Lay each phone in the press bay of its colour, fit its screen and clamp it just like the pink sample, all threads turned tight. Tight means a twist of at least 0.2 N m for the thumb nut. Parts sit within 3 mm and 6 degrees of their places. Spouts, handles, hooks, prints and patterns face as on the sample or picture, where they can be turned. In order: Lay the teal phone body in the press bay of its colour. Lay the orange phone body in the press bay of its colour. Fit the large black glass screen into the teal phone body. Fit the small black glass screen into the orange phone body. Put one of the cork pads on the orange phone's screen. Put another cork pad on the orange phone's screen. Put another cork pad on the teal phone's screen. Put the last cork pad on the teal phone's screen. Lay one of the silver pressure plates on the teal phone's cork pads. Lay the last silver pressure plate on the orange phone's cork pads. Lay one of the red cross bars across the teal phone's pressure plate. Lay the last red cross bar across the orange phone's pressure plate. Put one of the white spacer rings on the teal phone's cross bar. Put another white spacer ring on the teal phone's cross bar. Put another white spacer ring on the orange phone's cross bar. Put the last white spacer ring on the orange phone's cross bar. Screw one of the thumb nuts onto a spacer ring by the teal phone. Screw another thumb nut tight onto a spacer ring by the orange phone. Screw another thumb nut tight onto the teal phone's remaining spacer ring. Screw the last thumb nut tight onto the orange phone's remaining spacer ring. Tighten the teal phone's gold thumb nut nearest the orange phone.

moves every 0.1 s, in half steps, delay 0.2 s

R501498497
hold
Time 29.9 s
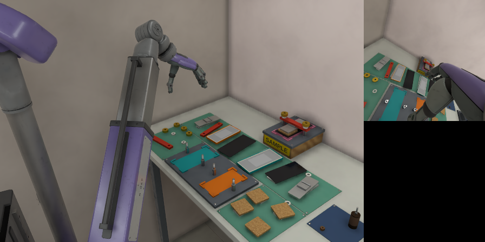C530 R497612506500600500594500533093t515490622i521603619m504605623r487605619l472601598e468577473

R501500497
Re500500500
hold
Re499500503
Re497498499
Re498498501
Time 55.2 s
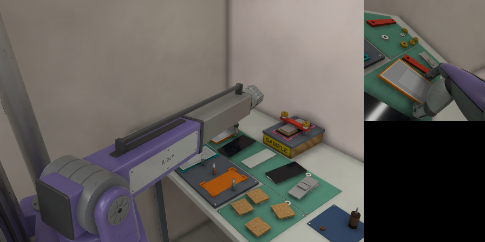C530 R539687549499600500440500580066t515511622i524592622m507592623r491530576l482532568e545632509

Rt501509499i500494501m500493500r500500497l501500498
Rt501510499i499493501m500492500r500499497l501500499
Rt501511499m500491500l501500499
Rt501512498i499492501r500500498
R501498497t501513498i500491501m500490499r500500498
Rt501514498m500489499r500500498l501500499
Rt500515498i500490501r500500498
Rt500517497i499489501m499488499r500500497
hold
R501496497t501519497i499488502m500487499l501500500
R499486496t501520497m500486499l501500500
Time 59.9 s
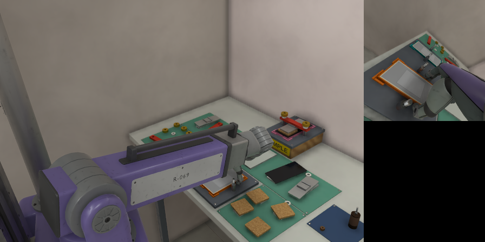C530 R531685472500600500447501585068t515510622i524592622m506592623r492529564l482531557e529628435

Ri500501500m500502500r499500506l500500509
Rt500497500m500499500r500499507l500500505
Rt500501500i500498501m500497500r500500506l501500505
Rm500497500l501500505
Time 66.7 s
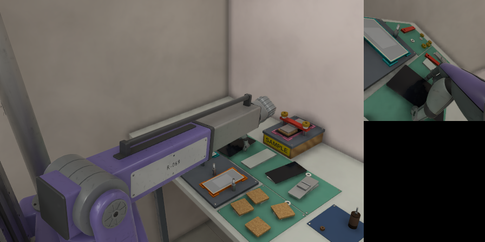C530 R543687524500600500436500577043t515504622i515587622m507536587r491532579l482532571e548632486

R501498497m500499497r500499496l501500498
Rm500499498l501500498
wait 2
Rt500501500i500497500
Rt500499500i500499500r500500501l500500501
Ri500501500
Rt500499500
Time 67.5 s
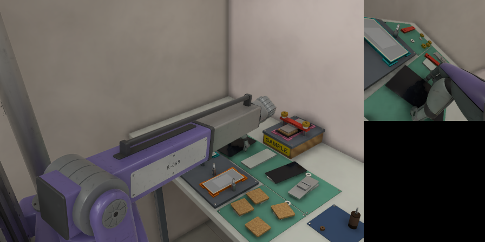C530 R543687524500600500436500577043t515503622i515586622m507535583r491531575l482532567e548632486

Rt500499500i500501500
Rt500498500i500501500r500500499
Rt500494500i500504500m500500501
Rt500491500i500508499m500501502r500500501l500501501
Rt500492500m500501503l500501502
Rt500498500m500501502r500501501
Rt500502500i500501500r500501501
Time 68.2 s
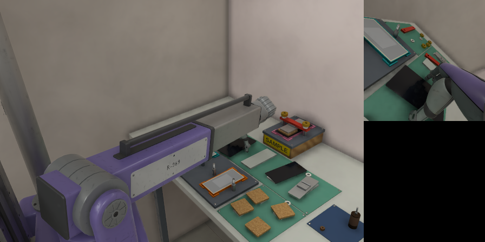C530 R543687524500600500436500577057t515493622i515594621m507535585r491531577l482532569e548632486

Rt500504500m500501501l501500501
Rt500504500
Rt500503500
Rt500503500l500500501
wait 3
Rt500504500i500497501
Rt500505500i500495501
Rt500505500
Rt500505500i500496501
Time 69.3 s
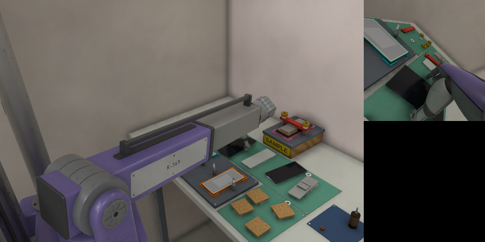C530 R543687524500600500436500577052t515499622i515595621m507536587r492532578l482532570e548632486

hold
Rt500504500i500497500
Rt500504500i500495501
Rt500501500i500499500
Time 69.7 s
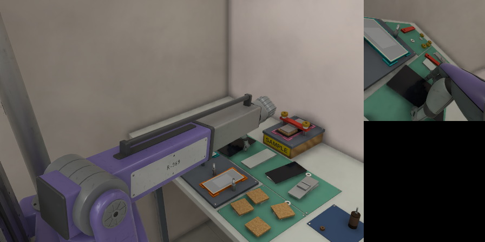C530 R543687524500600500436500577044t515504622i515589622m507536587r492532578l482532570e548632486

Ri500499500m500499498r500499498l501500499
Rm500499497r500499497l501500498
Rt500503500i500497500m500499497r500499496l501500498
Rt500506500i500493501m500499498l501500498
hold
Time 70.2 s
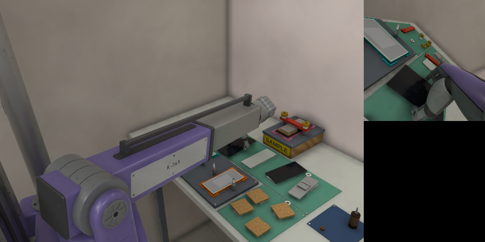C530 R543687524500600500436500577043t515504622i515589622m507536585r492531577l482532569e548632486

hold
Rm500500499
hold
hold
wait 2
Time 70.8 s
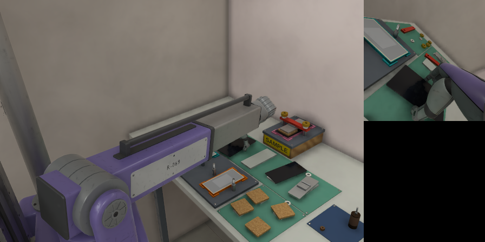C530 R543687524500600500436500577042t515504622i515587622m507535582r492531575l482532567e548632486

hold
R499496498
R499494498
R499492498
R501490497
R499486498
R495480496
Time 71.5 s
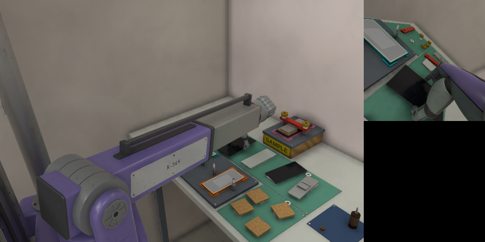C530 R543686524500600500436500577042t515504622i515587622m507535582r492531575l482532567e548632486

R482468491500502500500
R463458484500504500500
R431450469500506500500
R403448459500506500500
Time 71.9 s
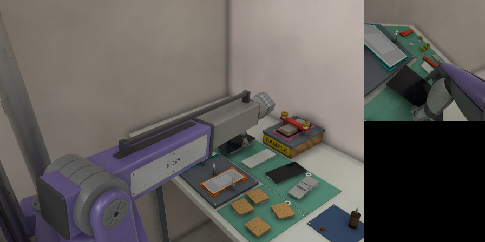C530 R541682523500600500437500577042t515504622i515587622m507535582r492531575l482532567e547628485

R387450453500508500500
R385462449500508500500
R391486452500508500500
R406510459498508501500
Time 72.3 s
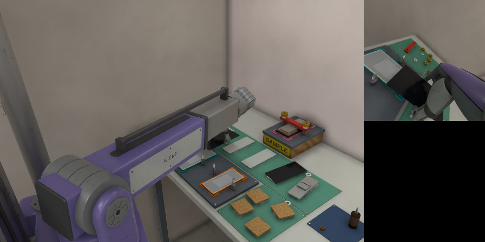C530 R521672515500600500441500581042t515504622i515587622m507535582r492531575l482532567e529619476

R436534473
R468548485501502502500
R489542495
R498528497
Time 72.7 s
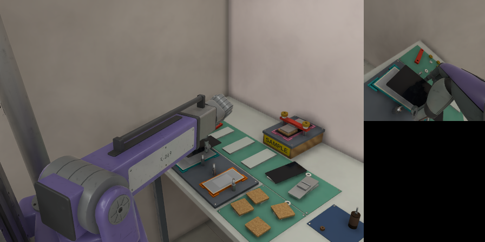C530 R505676507500600499444501583042t515504622i515587622m507535582r492531575l482532567e510620466

R501514497
R501508497
hold
hold
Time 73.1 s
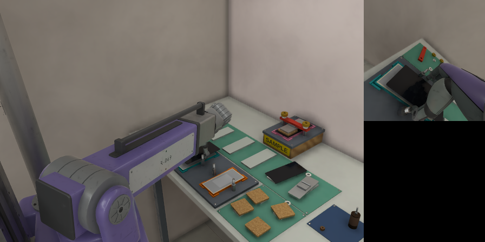C530 R504681507500600500444500583042t515504622i515587622m507535582r492531575l482532567e509626465

hold
hold
hold
R499504498
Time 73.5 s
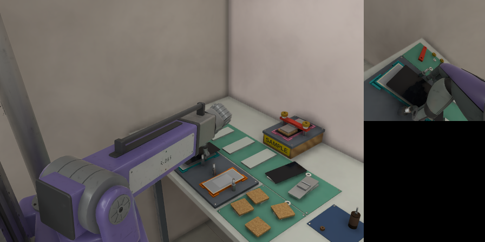C530 R504682507500600500444500583042t515504622i515587622m507535582r492531575l482532567e509626465

R500508500500498500500
hold
hold
hold
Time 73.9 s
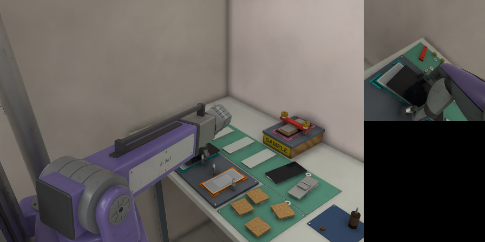C530 R504683507500600500444500583042t515504622i515587622m507535582r492531575l482532567e509627465

R499498496
R501500494
hold
hold
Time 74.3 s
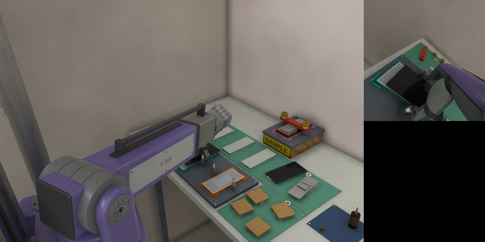C530 R504683507500600500444500583042t515504622i515587622m507535582r492531575l482532567e509627466

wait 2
R499500498t500505500i500497500
Rt500502500i500499500
Rt500499500i500501500r500501500
Rr500500499
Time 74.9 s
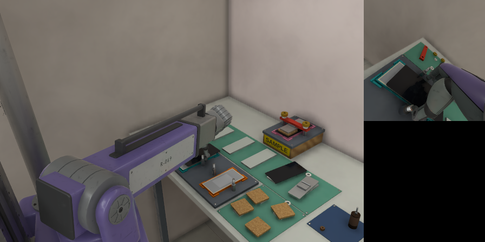C530 R504683507500600500444500583042t515504622i515587622m507535582r492531575l482532567e510628465

Rt500499500r500499500
Rt500499500i500501500r500499500
Rt500497500i500503500
Rt500496500i500506499m500500501r500501501l500500501
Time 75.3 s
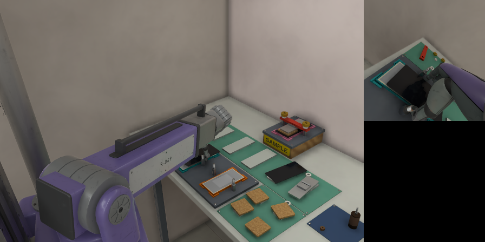C530 R504683507500600500444500583044t515503622i515589622m507535582r492531575l482532567e510628465

Rt500498500m500501503l500500502
Rm500501503r499501502l500501502
Rt500501500m500501503l500501502
Rl500501502
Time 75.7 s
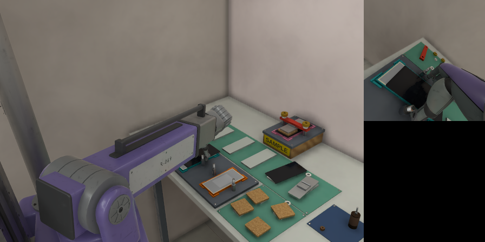C530 R504683507500600500444500583050t515500622i515594621m507535584r492531576l482532568e510628465

R502498499
hold
hold
hold
R517488501499500498500
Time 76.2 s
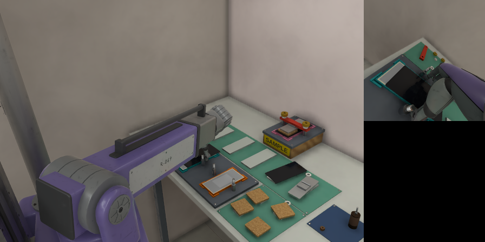C530 R504683507500600500444500583050t515500622i515594621m507536586r491532578l482532570e510628465

R540478502496500498500
R573478505496500498500
R594484507
R592494509496500498500
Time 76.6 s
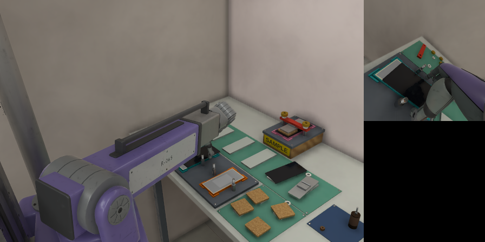C530 R512680508501600498444502583050t515500622i515594621m507536586r491532578l482532570e516625467

R571502506
R545506503498500497500
R526508500498500497500
R512506499498500497500
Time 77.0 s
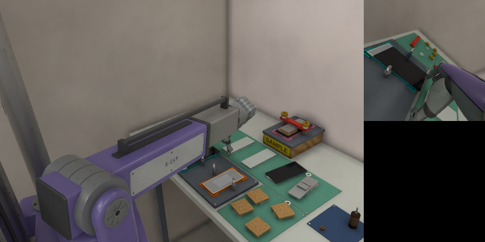C530 R527680510502600496444504583050t515500622i515594621m507536586r491532578l482532570e528625471

R506504498496500498500
hold
hold
hold
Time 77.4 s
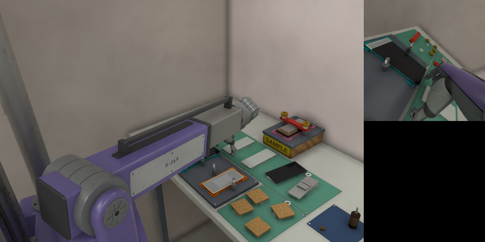C530 R530682510503600494444507582050t515500622i515594621m507536586r491532578l482532570e531626473

R494498494
R488500493
R486500490
R486498490
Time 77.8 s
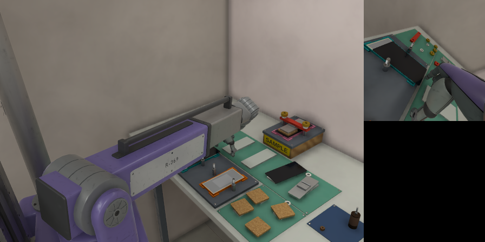C530 R529682509504600494444507582050t515500622i515594621m507536586r491532578l482532570e531626472

R486498490
R486498490
R486500490
R486500490
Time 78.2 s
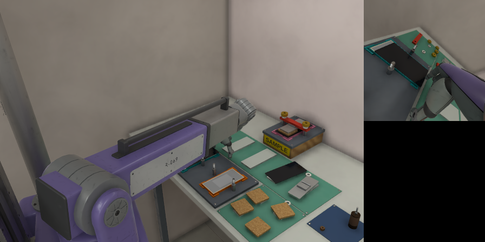C530 R526682508504600494444507582050t515500622i515595621m507536586r491532578l482532570e528626471

R490498492
R494498494i501499500
R498494497
R499492498
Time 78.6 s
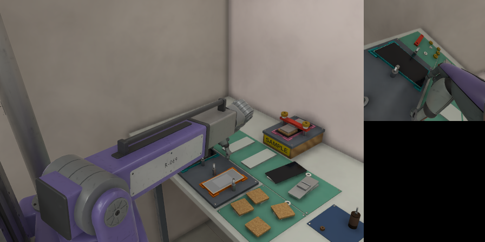C530 R524682506504600494444507582050t515500622i515595621m507536586r491532578l482532570e526626469

R499492498
hold
hold
hold
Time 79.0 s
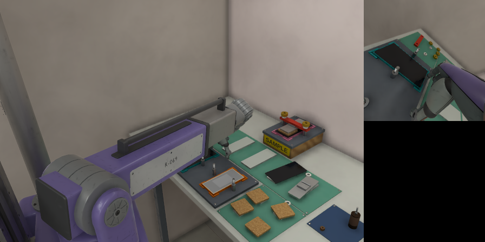C530 R524681506504600494444507582049t515500622i516594621m507536586r491532578l482532570e525625469

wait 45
R510484493500502500500t500502500i500505499
R525470483501502502500i500503500
R554470469501504502500t500501500
R581478456503508501500i500498500
R602484447503508501500i500496501
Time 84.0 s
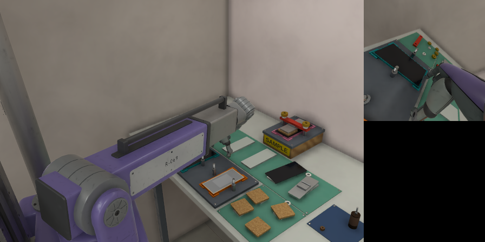C530 R526679505503600494444507583050t515502622i516597620m507536586r491532578l482532570e527623468

R610490441503508501500t500503500i500498500
R613496442501510502500t501516500i500487502m500499498r500499497l501499499
R612500440501510502500t500499500i500502500m500500501r500499500l500500501
R612506440502510499500t500495500i500502500
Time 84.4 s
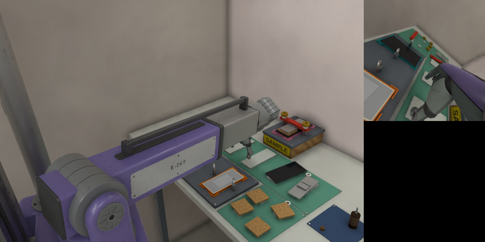C530 R548675494502600496450504586046t515504622i516593621m507536586r491532578l482532570e549621456

R608510443502508499500t500495500i500501500
R589510453502508499500t500497500i499500500
R567508463502506499500i500501500r500500499
R539506476503504501500
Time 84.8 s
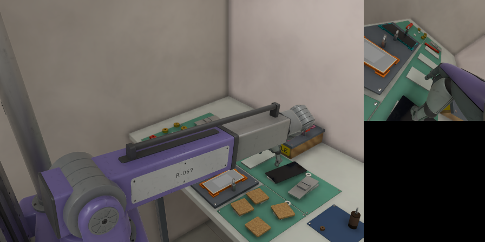C530 R569677484501600497455503589045t515504622i516592622m507536587r491531579l481532570e564622448

R523502485
R513500491
R507498493502500499500
R502498496
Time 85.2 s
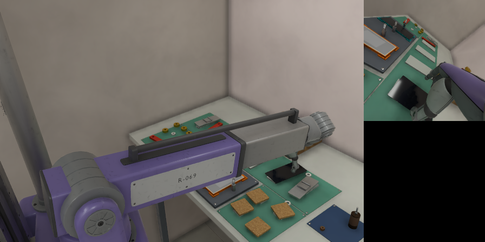C530 R579679478500600499458501591048t515502622i516593622m507536587r491531578l481532570e573624443

hold
hold
R499512498
R501526497
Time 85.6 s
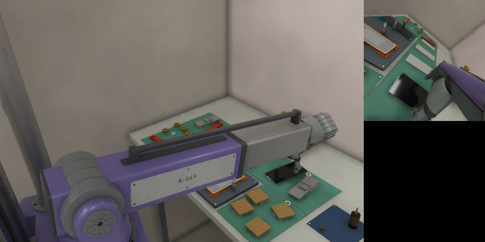C530 R580679478500600499458501591048t515502622i516593622m507536587r491531578l481532570e574625442

R501532497
R499532498
R499524498502502499500
R499514498
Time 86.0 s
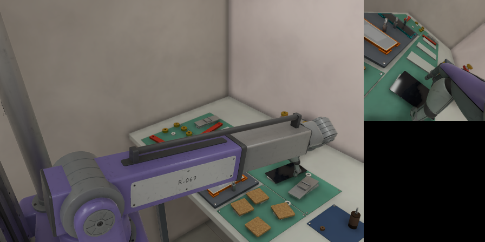C530 R580683478500600499458501591048t515502622i516593622m507536587r491531578l481532570e574628442

R499506498
R499504498
hold
hold
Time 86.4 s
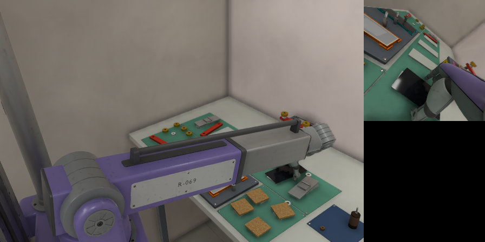C530 R580687478500600500458500591048t515502622i516593622m507536587r491531578l481532570e574632442

R501500497t500504500i500497501
R501498497t500505500i500495501
Rt500505500
Rt500504500i500495501
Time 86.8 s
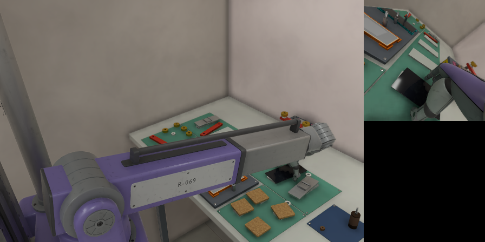C530 R581687478501600499458501591046t515502622i516591622m507536587r491531578l481532570e574632442

Rt500504500i500495500
Ri499496500
Rt500503500i499496500
Rt500503500i500494500
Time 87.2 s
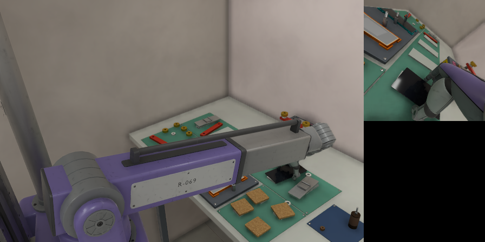C530 R581687478501600500458501591039t515506622i516584623m507536587r491531578l481532570e574632442

Rt500500501m500500499
Rt500501500i500495500m500500498r500500498l501500499
Rm500499497r500500497l501500498
Rm500499497r500499497
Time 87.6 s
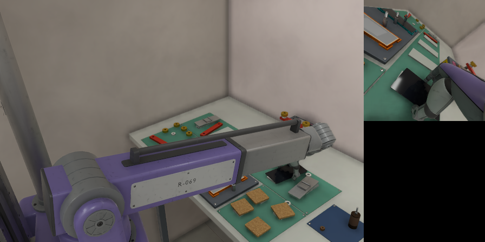C530 R581687478501600500458501591038t515506622i515581623m507536586r491531578l482532570e574632442

Rr500499497l501500498
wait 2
R499498498
hold
R499496498
R499494498
R498492497
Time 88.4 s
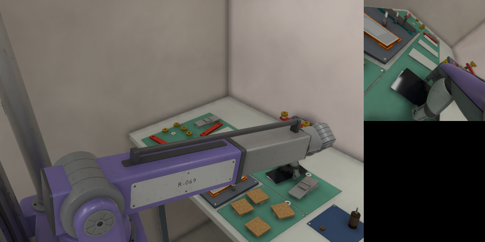C530 R581687478500600500458500591038t515506622i515581623m507535583r491530575l482532567e574632442

R498490497
R499486498
R499478498
R499462498
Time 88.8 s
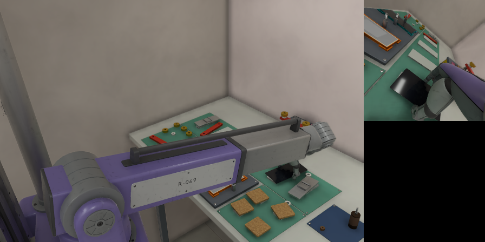C530 R580686478500600500459500591038t515506622i515581623m507535583r491530575l482532567e574631442

R498446497
R495428496
R488418496500498500500
R462438494500496500500
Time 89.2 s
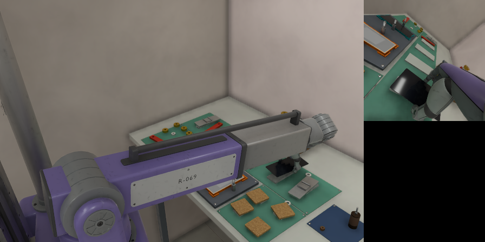C530 R580677478501600500458500591038t515506622i515581623m507535583r491530575l482532567e573625442

R434468491501494502500
R400492487501492502500
R378502482500492500500
R365508481500490500500
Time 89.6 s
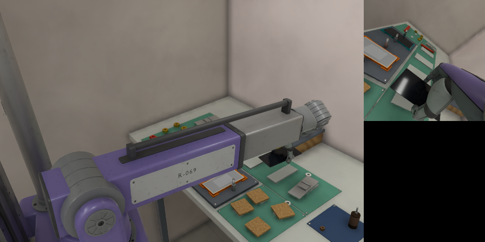C530 R571667477500600500456500590038t515506622i515581623m507535583r491530575l482532567e567615441

R365512481498490501500
R369520484499490503500
R384528484501490502500
R416542489
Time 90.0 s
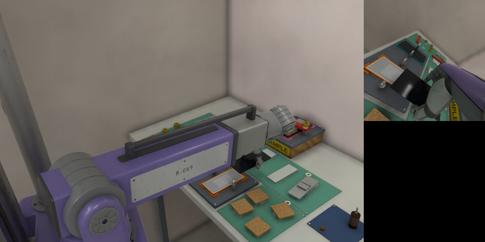C530 R543669474501600500450501586038t515506622i515581623m507535583r491530575l482532567e543616437

R450550493500496500500
R478542496
R493528497
R501516497
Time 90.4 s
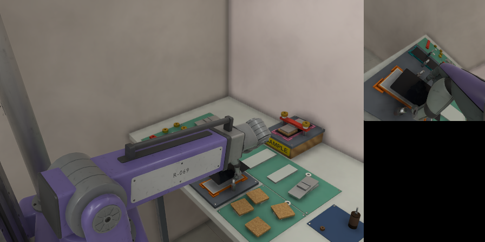C530 R528678472501600500446501584038t515506622i515581623m507535583r491530575l482532567e527622434

R502506499
hold
R499500498
hold
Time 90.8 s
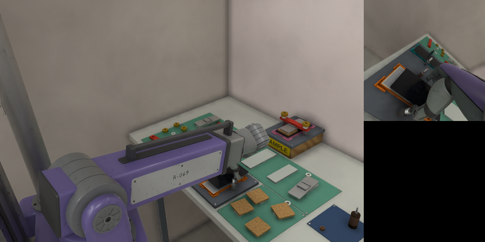C530 R528682472501600500446500584038t515506622i515581623m507535583r491530575l482532567e527626434

hold
hold
R501502497500498500500
R499504498
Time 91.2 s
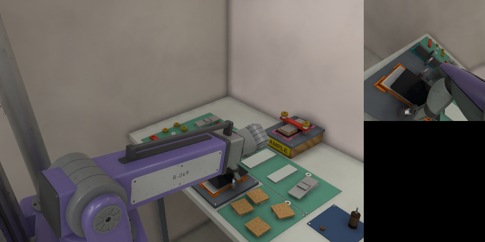C530 R527682472501600500446500584038t515506622i515581623m507535583r491530575l482532567e526626434

R499504498
hold
hold
hold
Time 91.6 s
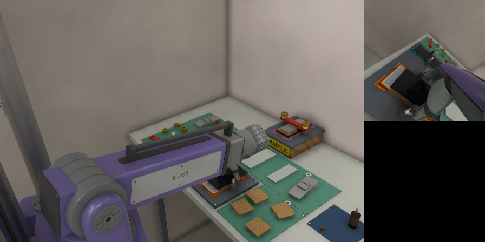C530 R527683472501600500445500584038t515506622i515581623m507535583r491530575l482532567e527627435

R501500497500498500500
hold
R502500499
hold
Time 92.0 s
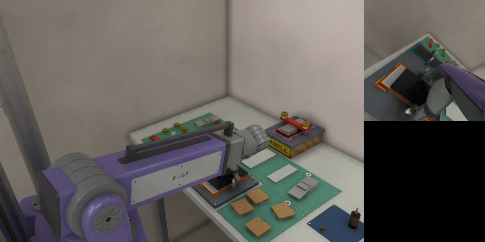C530 R527683472501600500445501583038t515506622i515581623m507535583r491530575l482532567e527627435

hold
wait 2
R501500497t499501500i501497500m500500499
Ri500499500
Rt500499500i500501500m500500501r500500499
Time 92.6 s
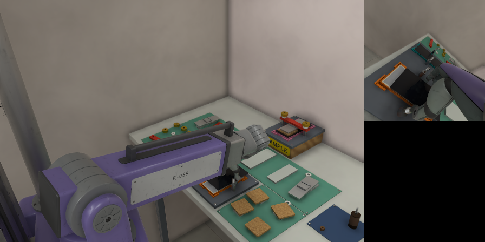C530 R528683472501600500445501583038t515506622i515581623m507535583r491530575l482532567e527627435

Rm500500501r500500499
Rt501499500i500501500r500500501
Rt501498500i500501500r500500501
Rt500496500i500503500r500500499
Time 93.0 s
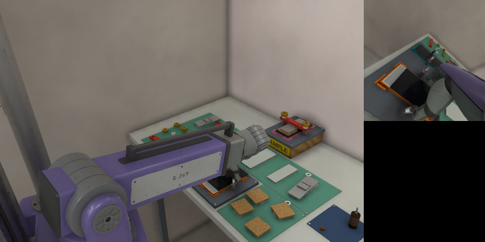C530 R528684472501600500445501583039t515505622i515583623m507535584r491530575l482532567e527628435

Rt500494500i500508500m500500501r500501500l500500501
Ri500509499m500501502r500501501l500500502
Rt500499500i500505499r500501502
Rt500501500m500501502l500501502
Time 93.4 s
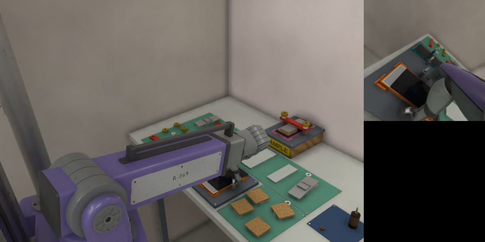C530 R528684472501600500445501583049t515499622i515590622m507535585r491531576l482532568e527628435

Rt500503500r500500501l500501502
Rt500503500
hold
Rl500500501
Rt500501500
hold
